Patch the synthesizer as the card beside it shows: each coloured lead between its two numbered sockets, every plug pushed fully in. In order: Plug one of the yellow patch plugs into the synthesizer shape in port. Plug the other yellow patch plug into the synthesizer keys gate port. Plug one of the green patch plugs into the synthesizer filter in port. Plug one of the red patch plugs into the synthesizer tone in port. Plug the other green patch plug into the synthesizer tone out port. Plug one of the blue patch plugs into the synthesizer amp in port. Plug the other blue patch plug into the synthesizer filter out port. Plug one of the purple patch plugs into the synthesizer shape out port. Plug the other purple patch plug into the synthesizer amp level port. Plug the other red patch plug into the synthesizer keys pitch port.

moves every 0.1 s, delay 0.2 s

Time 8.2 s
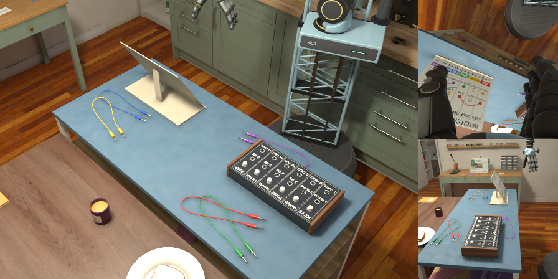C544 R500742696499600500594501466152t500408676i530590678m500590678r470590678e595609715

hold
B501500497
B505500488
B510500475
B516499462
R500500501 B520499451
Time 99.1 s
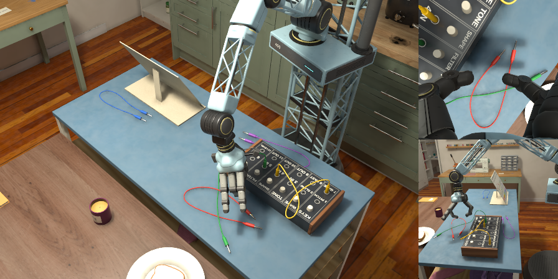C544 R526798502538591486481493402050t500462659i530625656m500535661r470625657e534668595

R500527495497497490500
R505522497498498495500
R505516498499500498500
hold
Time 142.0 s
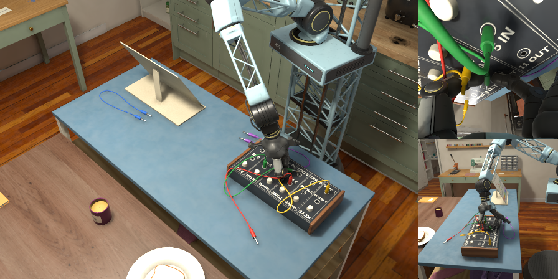C544 R570808533536593491524500597010t500481658i530625657m500515660r470625657e509671621

Rt500500499m500499500
Rt500504498i500497502m500494497r500498501
Ri500495504r500497502
Rt500504498i500495504r500495504
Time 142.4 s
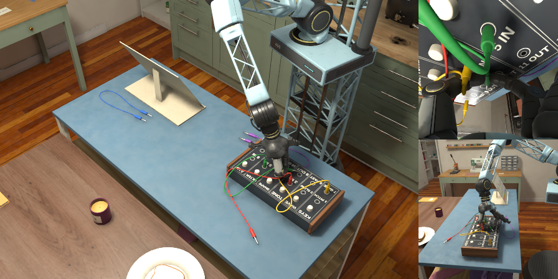C544 R571808533536593491524500597007t500482658i530625657m500512660r470625657e509671621

Rt500504498i500496504m500494497r500496504
Rt500505498i500496504r500496504
Rt500505497i500495504m500493496r500495504
Rt500506497i500499500m500492496r500498501
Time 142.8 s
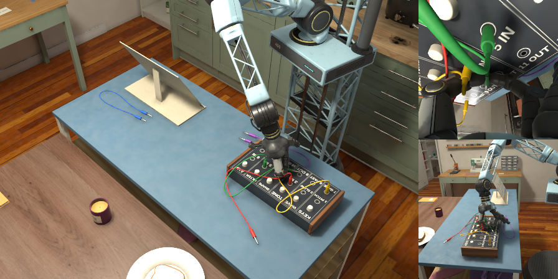C544 R571808533536593491524500597005t500483658i530620662m500511660r470620661e509671621

Ri500501499m500491495r500499501
Rt500507497i500498501m500490495r500497502
Rt500507496i500495504m500489494
Rt500508496r500498501
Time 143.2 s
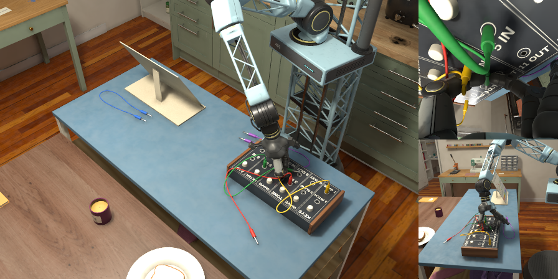C544 R571808533536593491524500597005t500483658i530616664m500511660r470615665e509671621

Ri500496503m500488493r500497502
R500499500
R500492500t500509495m500486492r500496503
R500485500500500500500
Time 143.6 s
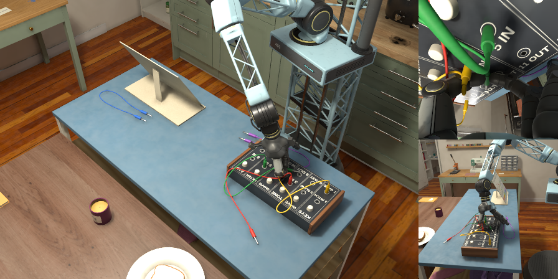C544 R571808533536593491524500597005t500483658i530611668m500511660r470611667e509671621

R500480500501500505500t500510494i500498501m500485491r500497502
R501479500503499512500i500496503r500496502
R504482499505499517500t500509495i500493504m500486492r500494503
R504485500505499519500t500511494i500493504m500483490r500493504
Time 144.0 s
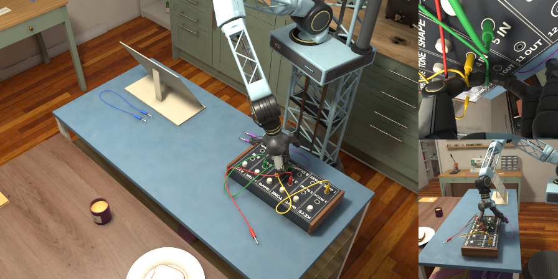C544 R570802533529595493524500597005t500483658i530609669m500511660r470608670e515663620

R502486500505499520500t500512493m500482489r500492504
R502486500505499520500t500513493i500496502m500481488
R504487498505499521500i500496502
R504488498505499521500t500513492i500497501m500480487r500501500
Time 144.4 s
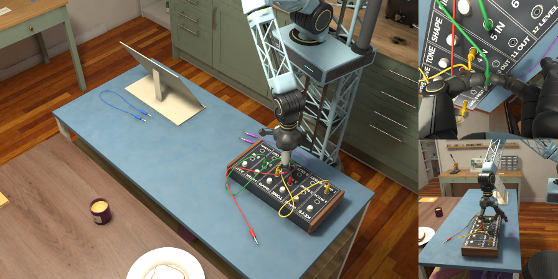C544 R571795533499600501522500597005t500483659i530601673m500511661r470598674e537647611

R505488498505499521500t500514491i500499500m500479486
R505489499505499520500m500478486
R506489498505499520500m500478485
R507490497505499521500
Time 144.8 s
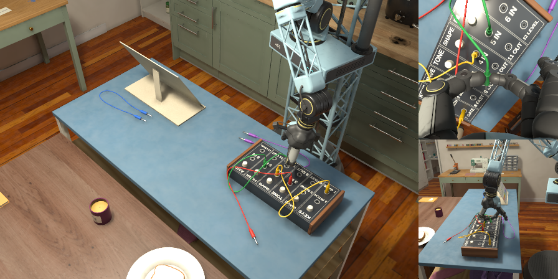C544 R572791532475597506521500598005t500483659i530599674m500512661r470600674e558641602

R509491497505499521500t500515490i500499501m500476484r500499500
R510492497504498521500
R510493497504498521500t500516490i500498501m500475483r500498501
R511495497505499521500
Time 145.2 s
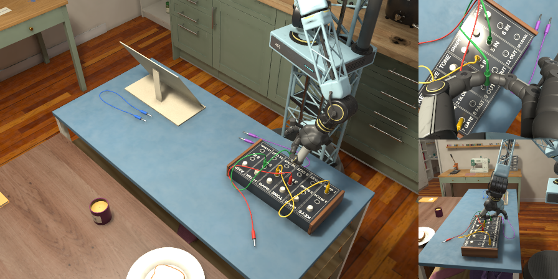C544 R575786531446583510519500598005t500483659i530599674m500511661r470599674e574642593

R512497496505499521500t500517489i500497501m500474482r500497501
R512498495505499521500
R512501496504499521500
R512506497504499520500
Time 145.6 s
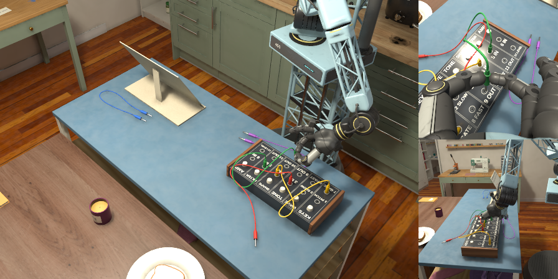C544 R579784530427567514518500598005t500483659i530596675m500511661r470596676e590649583

R509514498503499516500
R504519499502499511500i500499501r500499501
R500519500501499506500t500516490i500498501m500476483
R500515500t500512492i500496502m500481487r500496502
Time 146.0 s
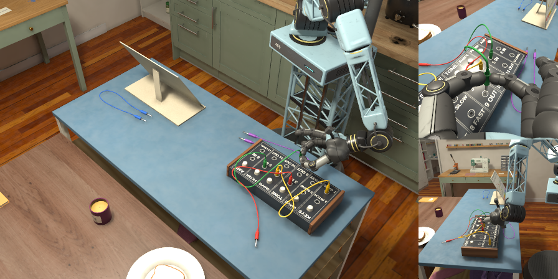C544 R582788528414548515517500599005t500483659i530596676m500511661r470596676e602661574

R500508501t500509495i500495502m500486492r500495502
R500503501t500508495i500498501m500487492r500498501
Ri500501500
Ri500502499r500502499
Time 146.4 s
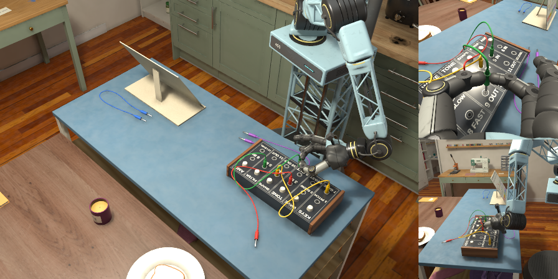C544 R582792529413546515517500599005t500483659i530591678m500511661r470592678e603665571

hold
hold
R501500500500499503500
R501501500501497505500
